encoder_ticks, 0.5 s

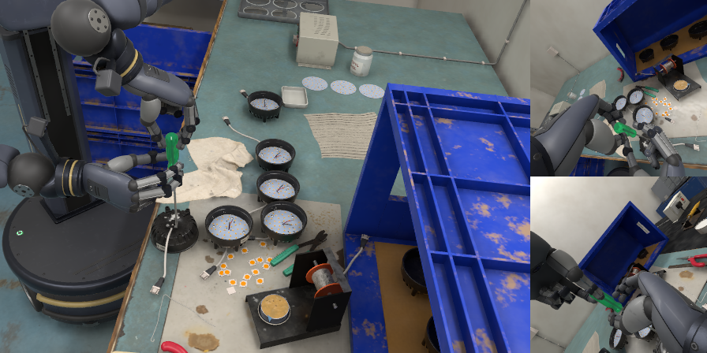R joints 59 44 -89 91 74 20 83, 602 -40 202, 8 100 0, 100 -8 0, 27, tips 15 26 124, 24 68 126, 6 68 125, -10 41 63, -22 39 58. L joints 93 -12 -93 51 65 -113 126, 601 -35 250, 1 1 -100, -36 -93 -1, 11, tips 14 -34 124, 24 -60 125, 5 -59 125, -10 -43 56, -22 -42 50. Torso joints 689. Camera 1139 -360 743, -52 53 -67, 65 75 9
2717,2545,1035,3081,2893,2276,2988,27,15,26,124,24,68,126,6,68,125,-10,41,63,-22,39,58,3108,1916,993,2630,2785,762,3478,11,14,-34,124,24,-60,125,5,-59,125,-10,-43,56,-22,-42,50,689

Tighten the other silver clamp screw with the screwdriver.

2716,2540,1030,3071,2887,2283,2994,27,15,26,124,24,67,126,6,68,125,-10,41,65,-21,39,58,3120,2131,978,2988,2701,1047,3099,0,19,-58,115,22,-45,120,5,-47,119,-10,-43,56,-21,-41,51,693
